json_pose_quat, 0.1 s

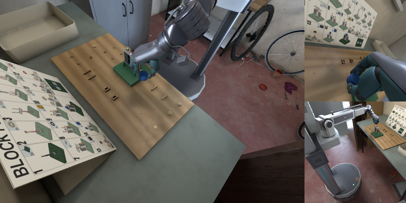R 730 64 935, 0 1 -100, 55 -84 -1, 23, tips 15 28 122, 24 64 123, 6 66 123, -8 28 65, -17 31 57. Base. Camera 1009 247 1325, -46 -21 -86, -57 81 11
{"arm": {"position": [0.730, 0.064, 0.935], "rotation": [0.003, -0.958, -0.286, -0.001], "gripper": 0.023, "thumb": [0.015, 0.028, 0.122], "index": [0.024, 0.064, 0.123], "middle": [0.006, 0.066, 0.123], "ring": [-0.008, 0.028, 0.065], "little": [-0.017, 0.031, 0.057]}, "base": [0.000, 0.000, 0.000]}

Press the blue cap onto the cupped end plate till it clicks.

{"arm": {"position": [0.706, 0.025, 0.959], "rotation": [0.001, -0.939, -0.343, -0.003], "gripper": 0.008, "thumb": [0.017, 0.045, 0.116], "index": [0.022, 0.055, 0.121], "middle": [0.006, 0.058, 0.120], "little": [-0.016, 0.031, 0.058]}}
